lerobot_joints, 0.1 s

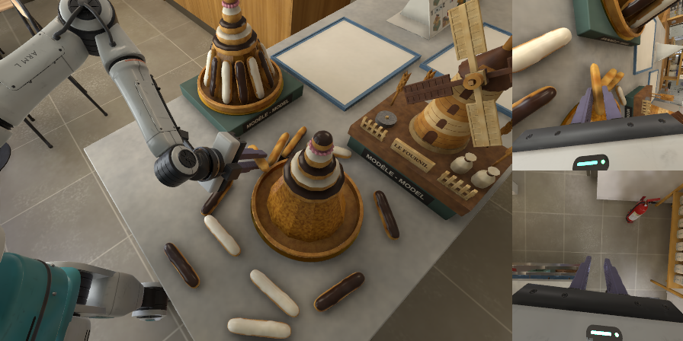R joints 140 43 -122 81 -72 101 88, 503 -365 314, 13 -22 -97, -87 -50 0, 32. L joints 107 56 -131 122 -143 81 -149, 514 382 49, 57 47 -67, 50 45 74, 23. Torso joints 376. Base. Camera 514 -5 608, -1 54 -84, 100 -5 -5
{"right_j1.pos": 140.2, "right_j2.pos": 43.3, "right_j3.pos": -122.2, "right_j4.pos": 80.9, "right_j5.pos": -72.1, "right_j6.pos": 100.9, "right_j7.pos": 87.8, "right_grip.pos": 25, "left_j1.pos": 107.1, "left_j2.pos": 55.9, "left_j3.pos": -130.7, "left_j4.pos": 121.6, "left_j5.pos": -142.7, "left_j6.pos": 81.1, "left_j7.pos": -149.0, "left_grip.pos": 18, "t1.pos": 375.8, "forward.pos": 0.0, "left.pos": 0.0, "turn_left.pos": 0.0}

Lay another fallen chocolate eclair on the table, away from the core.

{"right_j1.pos": 140.2, "right_j2.pos": 43.3, "right_j3.pos": -122.2, "right_j4.pos": 80.9, "right_j5.pos": -72.1, "right_j6.pos": 100.9, "right_j7.pos": 87.8, "right_grip.pos": 25, "left_j1.pos": 109.1, "left_j2.pos": 57.3, "left_j3.pos": -130.3, "left_j4.pos": 124.4, "left_j5.pos": -141.6, "left_j6.pos": 83.0, "left_j7.pos": -149.9, "left_grip.pos": 16, "t1.pos": 375.9, "forward.pos": 0.0, "left.pos": 0.0, "turn_left.pos": 0.0}
